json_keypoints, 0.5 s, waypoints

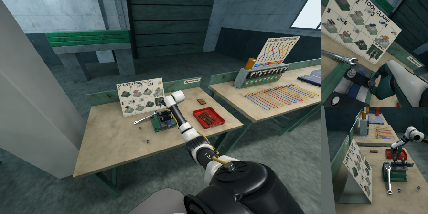R 572 -448 990, 1 2 -100, 94 -34 0, 6, tips 14 31 124, 16 60 125, 7 44 65, -10 41 58, -21 41 52. Base. Camera 64 -51 1568, 64 -41 -65, -53 -85 0
{"arm": {"points": [571.2, -450.9, 1110.3, 560.4, -444.2, 990.3, 584.5, -452.8, 990.3], "thumb": [13.7, 31.1, 124.3], "index": [15.6, 59.8, 125.0], "middle": [6.8, 43.7, 65.0], "ring": [-9.6, 40.9, 57.6], "little": [-21.4, 40.6, 52.1]}, "base": [0.0, 0.0, 0.000]}

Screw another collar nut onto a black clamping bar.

{"arm": {"points": [544.5, -450.0, 1106.3, 569.5, -437.2, 989.2, 572.0, -457.0, 989.3], "thumb": [17.5, 45.1, 120.3], "index": [17.9, 45.4, 119.7], "middle": [6.8, 45.0, 62.2], "ring": [-10.1, 41.5, 56.5], "little": [-21.4, 41.4, 51.2]}, "base": [0.0, 0.2, 0.000]}
